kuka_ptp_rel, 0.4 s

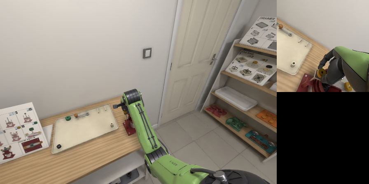R joints 30 5 101 -94 7, 608 -198 1052, 2 -1 -100, 99 -14 2, 4, tips 4 34 124, 26 60 125, 7 45 69, -10 42 62. Torso joints 812. Base. Camera 127 -40 1581, 71 -36 -61, -46 -89 0

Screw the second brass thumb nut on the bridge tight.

GRIP(0.0)
SET_thumb({thumb_x 4.6, thumb_y 0.0, thumb_z -1.8})
SET_index({index_x -5.4, index_y 0.8, index_z 0.2})
